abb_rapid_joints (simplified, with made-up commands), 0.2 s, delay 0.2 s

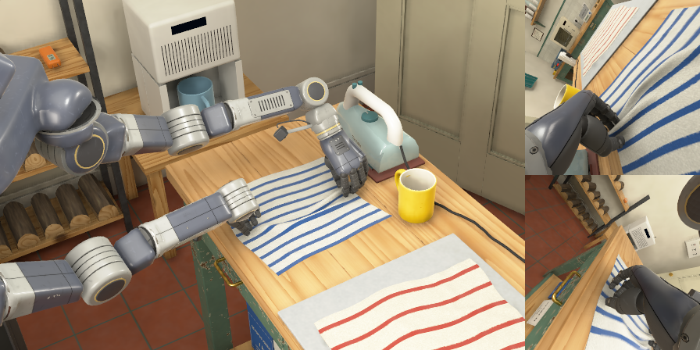R joints -64 67 24 18 17 -60 -97, 315 413 16, 23 27 -94, -70 71 3, 5, tips 15 43 125, 21 77 125, 4 48 127, -13 47 121, -28 49 109. L joints 65 66 -48 27 83 -79 -100, 504 592 16, 15 10 -98, -69 72 -3, 16, tips 15 -17 124, 21 -50 125, 4 -46 126, -12 -47 122, -27 -49 109. Torso joints 599. Camera 813 -798 1192, -27 74 -62, 95 29 -7
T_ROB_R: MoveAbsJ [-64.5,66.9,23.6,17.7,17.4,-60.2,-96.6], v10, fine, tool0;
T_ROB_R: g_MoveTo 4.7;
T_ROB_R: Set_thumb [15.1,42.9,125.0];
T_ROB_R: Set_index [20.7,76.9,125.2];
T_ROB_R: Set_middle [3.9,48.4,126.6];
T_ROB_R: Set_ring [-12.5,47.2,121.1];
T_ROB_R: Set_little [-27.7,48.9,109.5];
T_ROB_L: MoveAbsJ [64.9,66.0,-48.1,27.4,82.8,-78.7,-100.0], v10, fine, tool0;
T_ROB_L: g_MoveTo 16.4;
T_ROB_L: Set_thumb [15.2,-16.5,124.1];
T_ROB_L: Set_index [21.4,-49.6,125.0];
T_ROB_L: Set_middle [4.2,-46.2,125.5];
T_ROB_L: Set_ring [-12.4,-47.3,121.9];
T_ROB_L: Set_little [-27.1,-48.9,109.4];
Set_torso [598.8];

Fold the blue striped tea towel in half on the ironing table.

T_ROB_R: MoveAbsJ [-64.4,66.9,23.5,17.2,17.2,-60.0,-96.6], v20, fine, tool0;
T_ROB_R: g_MoveTo 0.0;
T_ROB_R: Set_thumb [16.2,55.2,119.8];
T_ROB_R: Set_index [20.7,71.3,124.7];
T_ROB_R: Set_middle [4.3,43.8,124.0];
T_ROB_R: Set_ring [-12.5,56.0,121.2];
T_ROB_R: Set_little [-27.7,58.1,109.5];
T_ROB_L: MoveAbsJ [64.6,66.0,-48.2,26.9,82.6,-78.5,-100.2], v20, fine, tool0;
T_ROB_L: g_MoveTo 0.0;
T_ROB_L: Set_thumb [15.6,-38.1,121.4];
T_ROB_L: Set_index [20.5,-42.4,122.6];
T_ROB_L: Set_middle [4.2,-43.7,124.0];
T_ROB_L: Set_ring [-12.4,-48.0,121.9];
T_ROB_L: Set_little [-27.1,-49.3,109.4];
